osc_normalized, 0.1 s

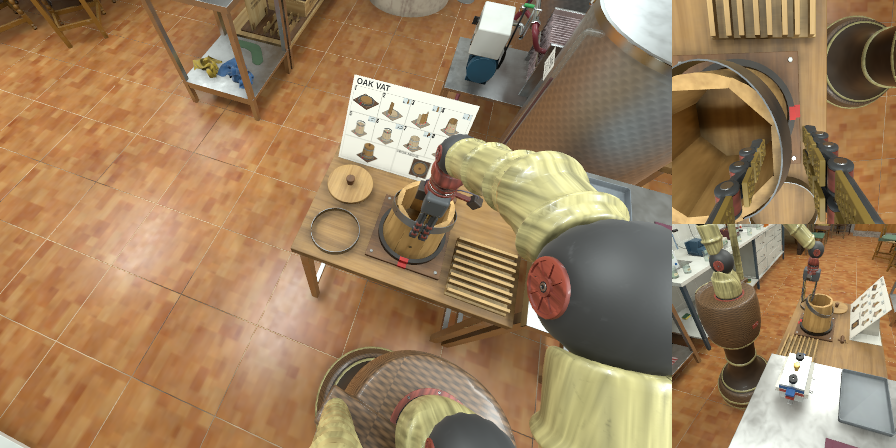R 460 224 1003, -7 -1 -100, -98 -19 7, 40. Base. Camera 28 227 1759, 37 23 -90, 53 -85 0

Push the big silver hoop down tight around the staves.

[0.000, 0.000, 0.000, 0.000, 0.000, 0.000, 0.82, 0.000, 0.000, 0.000]
